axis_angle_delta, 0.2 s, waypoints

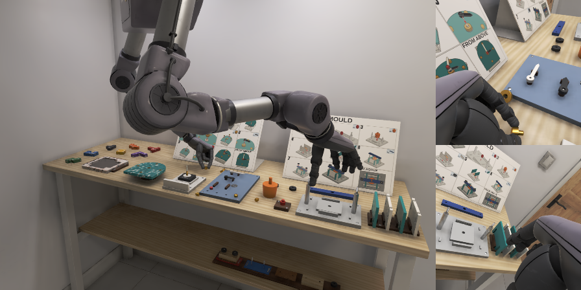R 359 -321 221, 13 4 -99, 96 26 14, 96, tips 15 -12 123, 26 105 124, 5 106 125, -16 106 122, -40 102 103. L 249 299 35, -10 -55 -83, -99 1 11, 2, tips 14 -34 125, 21 -57 126, 5 -44 64, -12 -41 57, -27 -38 52. Base. Camera -177 -902 511, 36 89 -28, 93 -37 2

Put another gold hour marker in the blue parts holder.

right position: 0.0 0.0 0.0; thumb: 0.0 0.0 0.0; ring: 0.0 0.0 0.0; little: 0.0 0.0 0.0
left position: -0.2 -0.7 1.1; rotation: -0.66 0.37 0.65 7.9; gripper: 0.0; thumb: 0.3 -0.7 -0.2; index: -0.1 0.6 -0.2; middle: 0.0 0.0 0.3; ring: 0.0 0.0 0.2; little: 0.0 -0.1 0.1
base: 0.0 0.0 0.0
